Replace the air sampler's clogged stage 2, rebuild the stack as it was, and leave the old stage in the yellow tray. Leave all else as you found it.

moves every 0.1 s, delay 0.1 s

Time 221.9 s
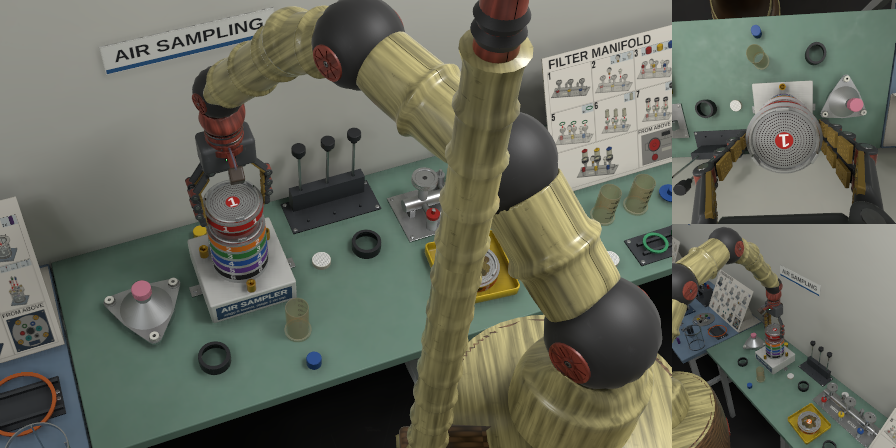C552 R455820513500600500406500466107e509677456

hold
hold
R501504499
R502509498
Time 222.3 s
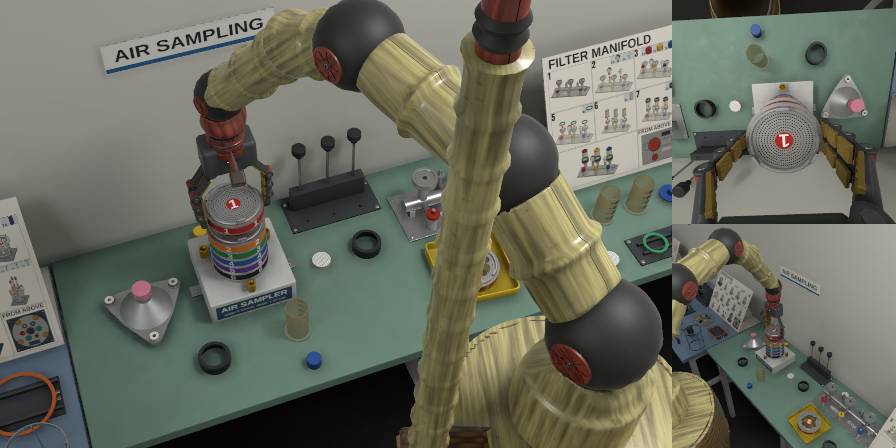C552 R455820513500600500406500466107e509678456

R502510497
R501506499
R501505499
R502505499
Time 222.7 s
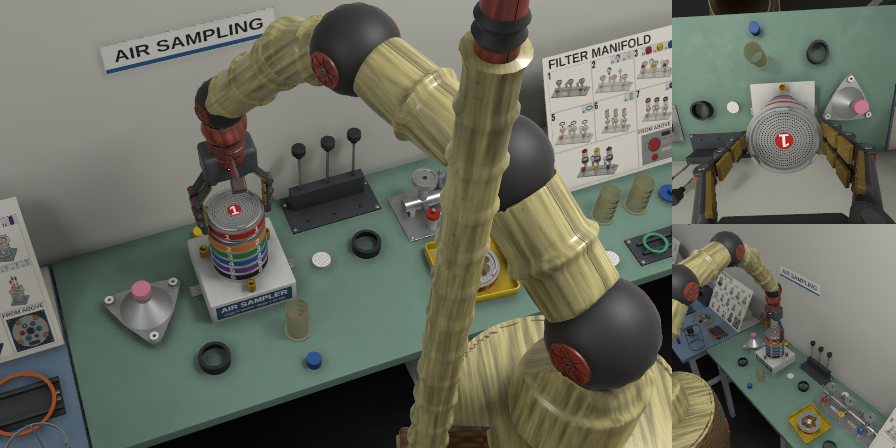C552 R455825512500600500406500466107e508681457

R501505498
R501504499
R501502499
hold
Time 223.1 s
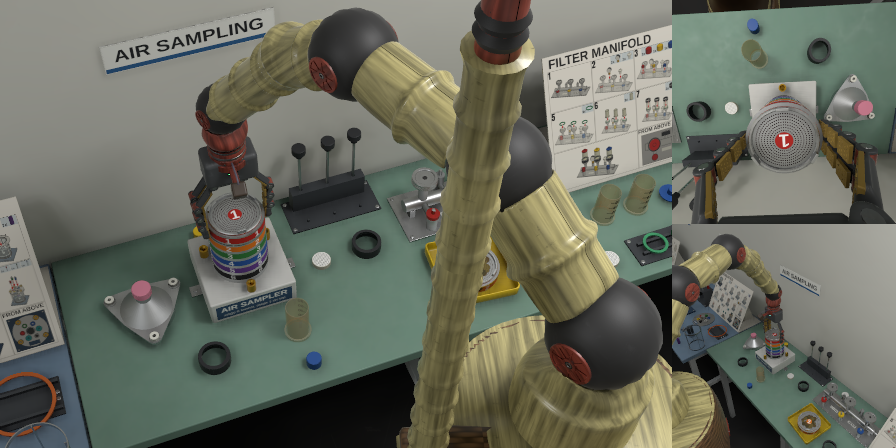C552 R455828512500600500406500466107e508683458

Re496503504
hold
hold
R501499498500500500513
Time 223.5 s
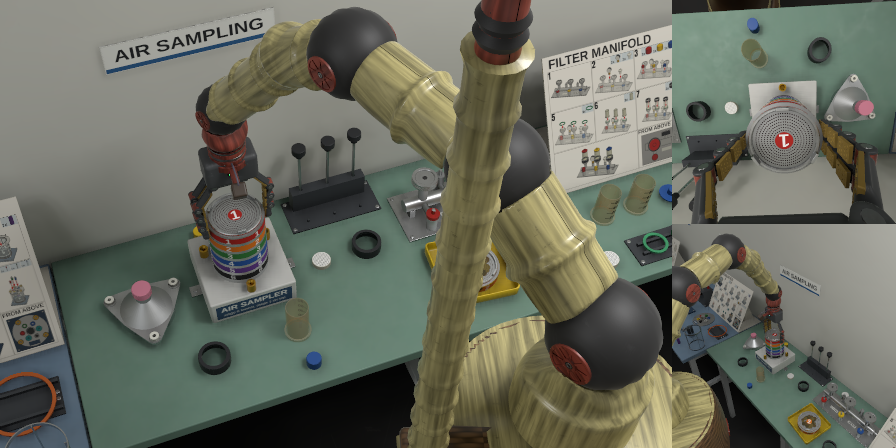C552 R455828512500600500406500466107e507683458

hold
hold
hold
hold
hold
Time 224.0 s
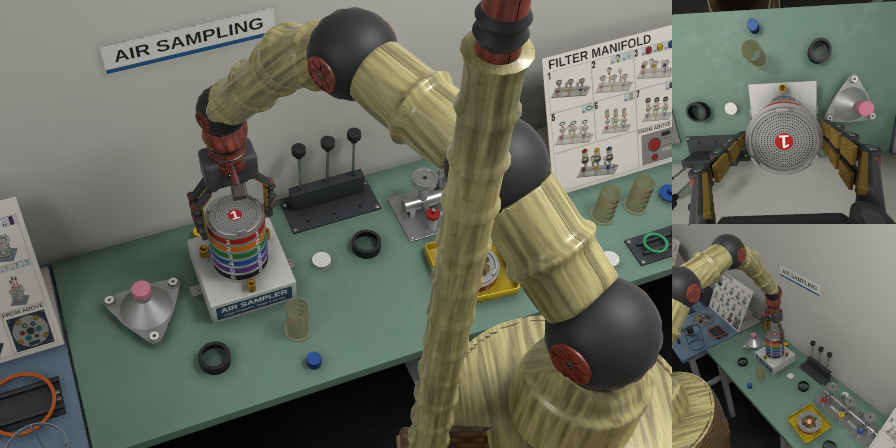C552 R455828512500600500406500466115e507683458

hold
hold
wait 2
R501489499
R501478499500500501460
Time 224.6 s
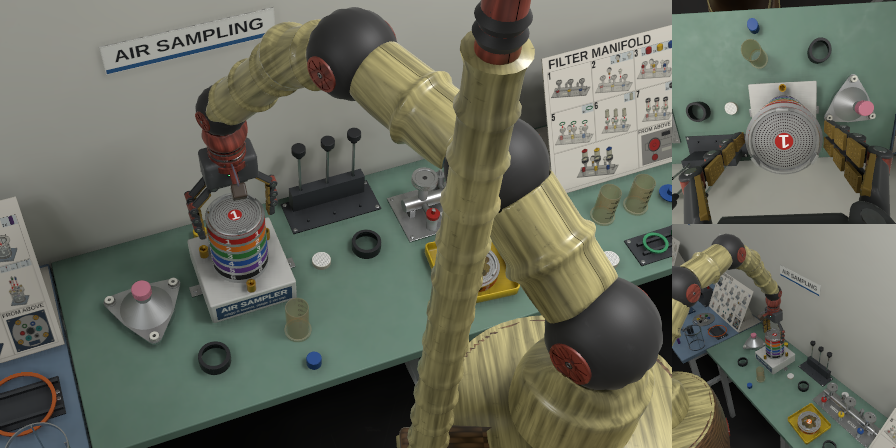C552 R455827512501600500406500466120e507682458

R501463499500500501460
R501454498500500500460
R496449497
R490451494
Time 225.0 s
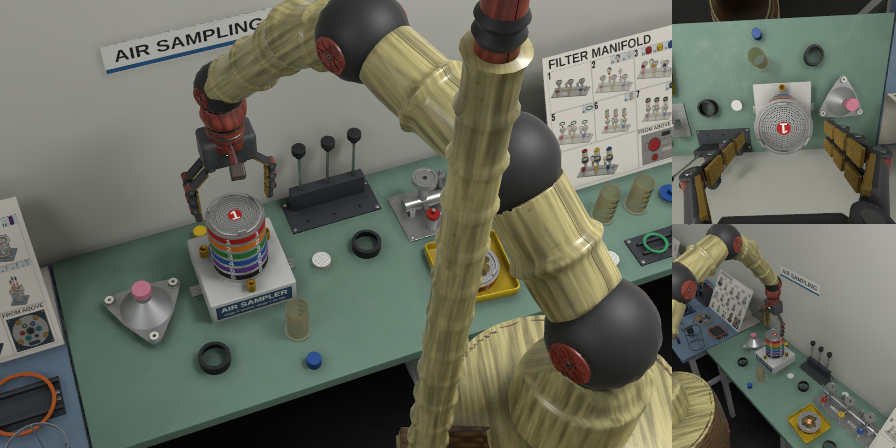C552 R454810512499600500406500466118e511670454

R481463490500500499460
R473478486499500499460
R465497483499500500460
R460510482500500500462
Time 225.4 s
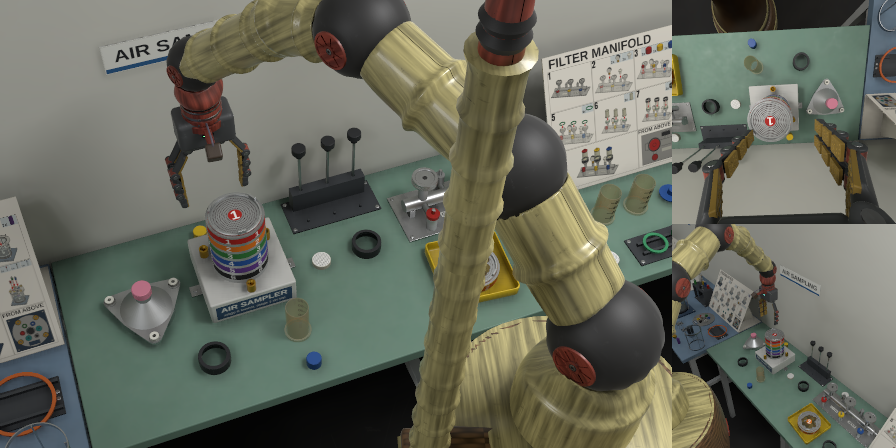C552 R446800508500600500406500466092e509667450

R461522480
R462526481
R463528481
R464530482
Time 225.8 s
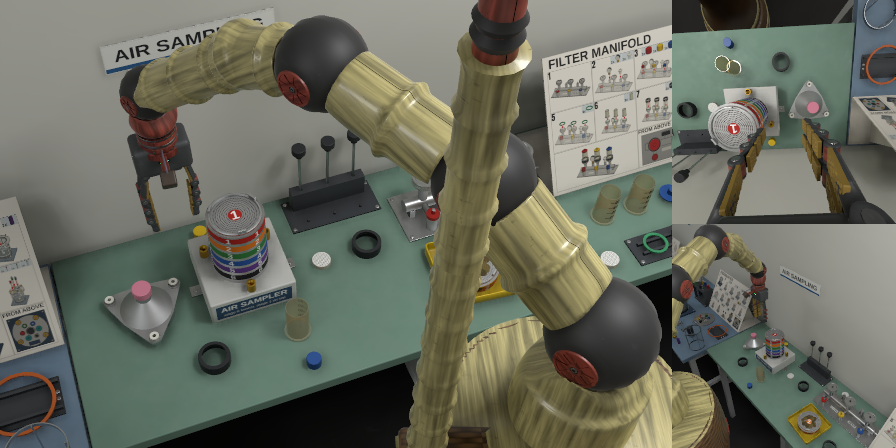C552 R429810501501600500406501466058e499677447

R467533483
R470537485
R476541488
R483543491
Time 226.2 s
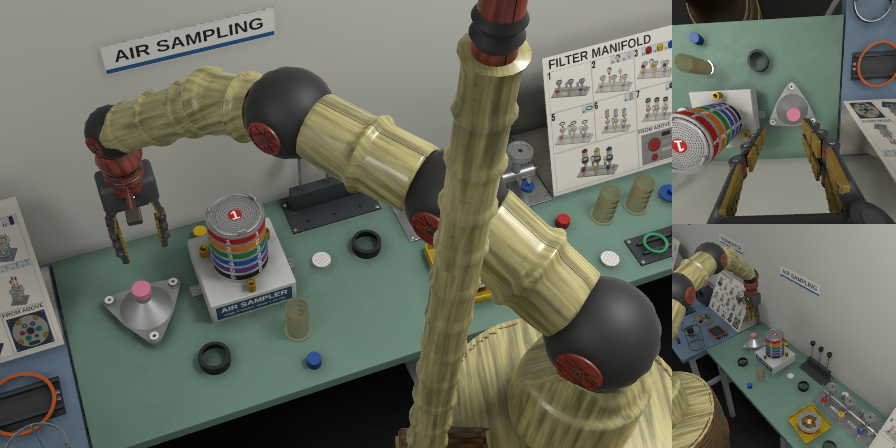C552 R415825494501600500406501466058e489694445

R491539495
R497533497
R500523499
R501514499
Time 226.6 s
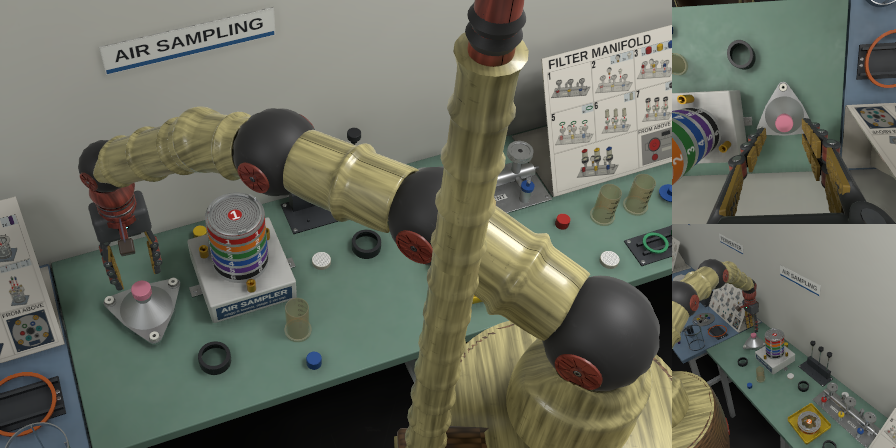C552 R410841492501600500406501466058e485711445

R502505499
hold
hold
R501498499
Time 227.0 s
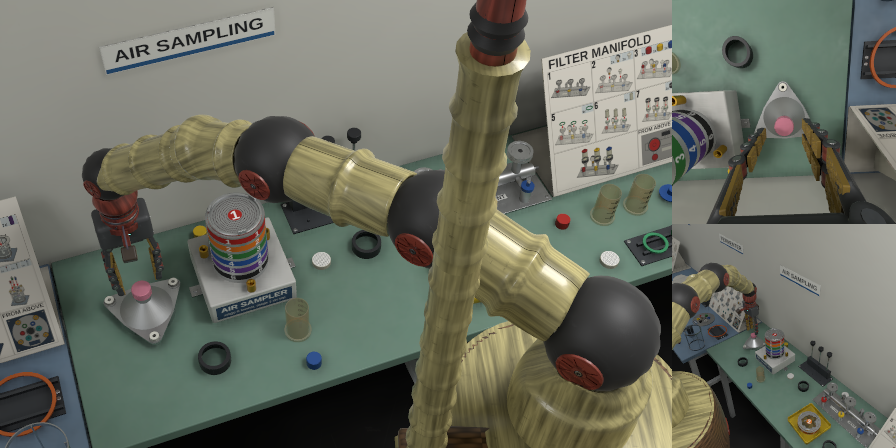C552 R410844492500600500406500466058e484714445

R501499499
R501505499
R502511499
R502518498
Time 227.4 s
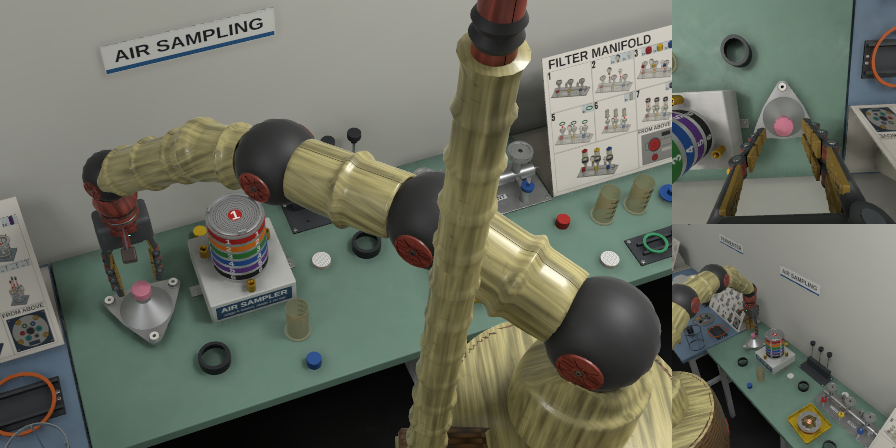C552 R410846492500600500406500466058e484715445

R502519499
R502516498
R502509499
R501502499
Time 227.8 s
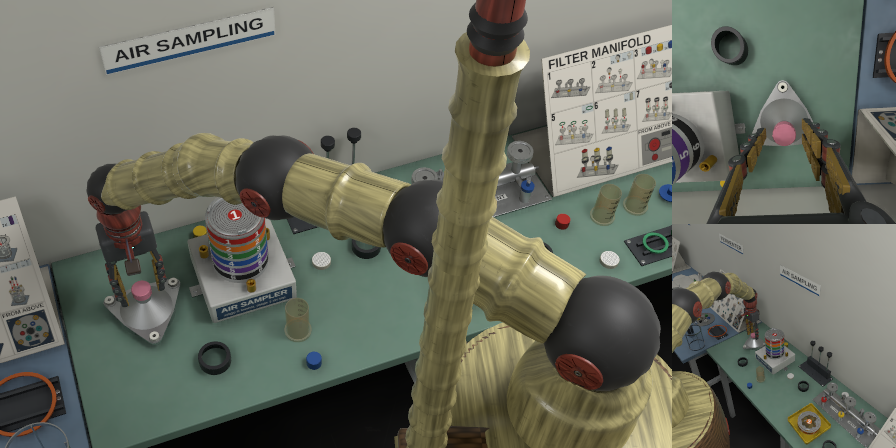C552 R410854492501600500406501466058e484723445

R502499498
hold
hold
R502498499500500500468
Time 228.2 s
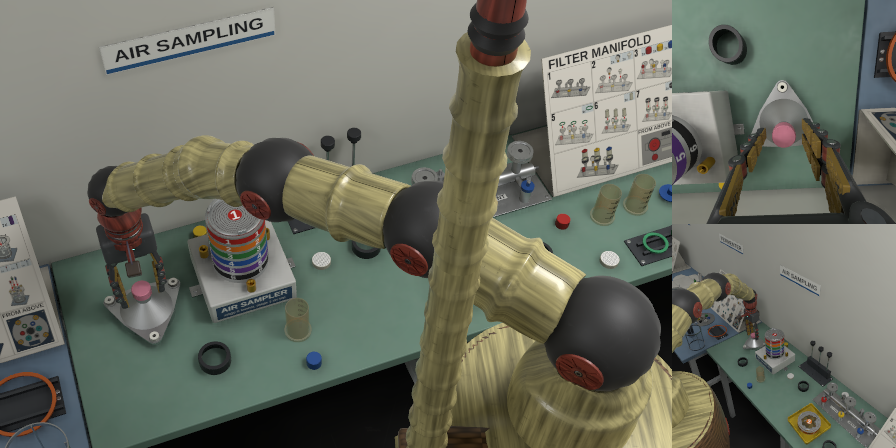C552 R410855492500600500406500466058e484724445

hold
hold
hold
hold
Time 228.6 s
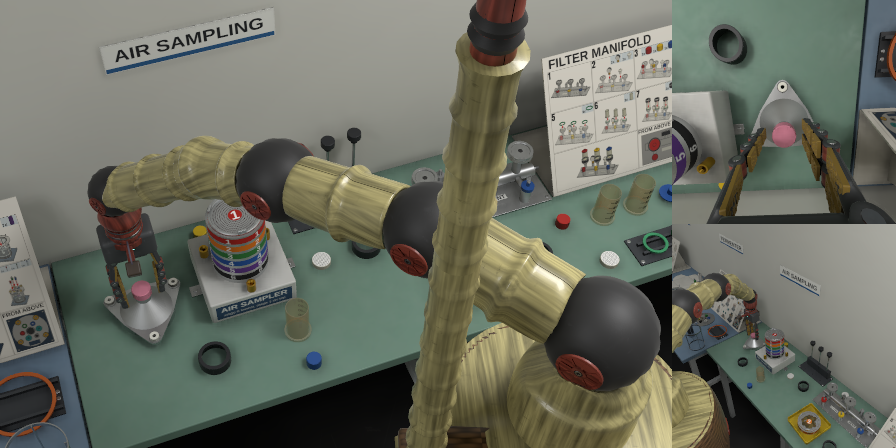C552 R410855492500600500406500466058e484724445

hold
hold
hold
hold
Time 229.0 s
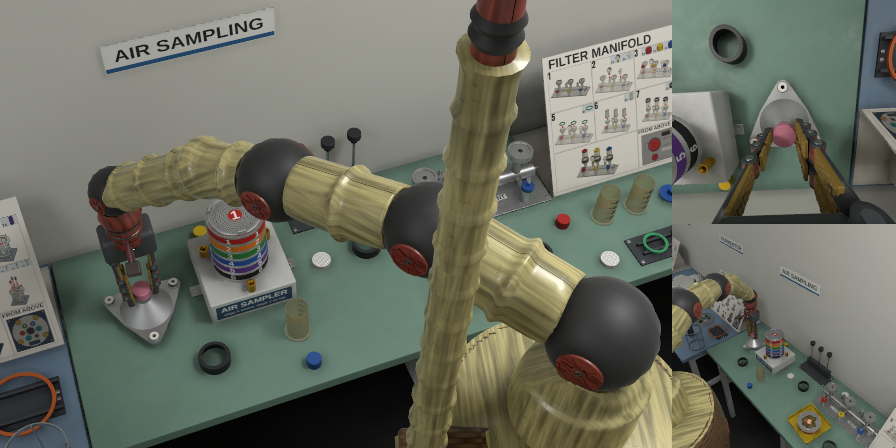C552 R411855492500600500406500466034e484724445

hold
hold
R502498498500500501490
hold
